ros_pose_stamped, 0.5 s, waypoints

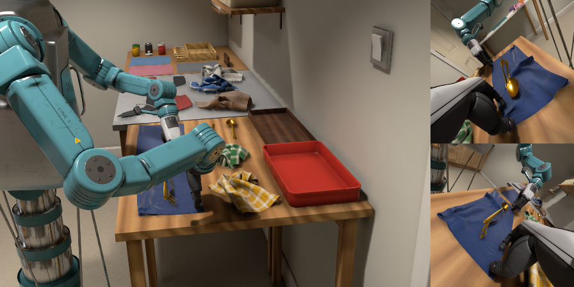R 417 -144 20, 0 0 -100, 0 100 0, 18, tips 15 24 125, 15 71 125, 7 44 74. L 388 116 20, 0 0 -100, -23 97 0, 18, tips 15 -24 124, 15 -70 125, 7 -44 74. Base. Camera 277 -1233 603, 17 92 -37, 98 -19 -3
right_pose: {position: {x: 0.4174, y: -0.1444, z: 0.0198}, orientation: {x: 0.001, y: -1.000, z: -0.001, w: 0.001}}
right_gripper: {position: 0.0185}
right_thumb: {thumb_x: 0.0152, thumb_y: 0.0237, thumb_z: 0.1247}
right_index: {index_x: 0.0149, index_y: 0.0707, index_z: 0.1251}
right_middle: {middle_x: 0.0065, middle_y: 0.0438, middle_z: 0.0741}
left_pose: {position: {x: 0.3878, y: 0.1161, z: 0.0199}, orientation: {x: 0.116, y: -0.993, z: -0.001, w: 0.001}}
left_gripper: {position: 0.0179}
left_thumb: {thumb_x: 0.0150, thumb_y: -0.0238, thumb_z: 0.1242}
left_index: {index_x: 0.0155, index_y: -0.0696, index_z: 0.1252}
left_middle: {middle_x: 0.0066, middle_y: -0.0438, middle_z: 0.0739}
base: {forward: 0.0000, left: 0.0000, turn_left: 0.000}

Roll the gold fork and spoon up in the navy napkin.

right_pose: {position: {x: 0.4174, y: -0.1444, z: 0.0161}, orientation: {x: 0.001, y: -1.000, z: -0.001, w: -0.002}}
right_gripper: {position: 0.0180}
right_index: {index_x: 0.0148, index_y: 0.0702, index_z: 0.1256}
right_middle: {middle_x: 0.0065, middle_y: 0.0438, middle_z: 0.0733}
left_pose: {position: {x: 0.3885, y: 0.1152, z: 0.0164}, orientation: {x: 0.116, y: -0.993, z: -0.001, w: 0.001}}
left_thumb: {thumb_x: 0.0149, thumb_y: -0.0240, thumb_z: 0.1242}
left_index: {index_x: 0.0154, index_y: -0.0694, index_z: 0.1252}
left_middle: {middle_x: 0.0066, middle_y: -0.0438, middle_z: 0.0740}
base: {forward: 0.0001, left: 0.0000, turn_left: 0.000}
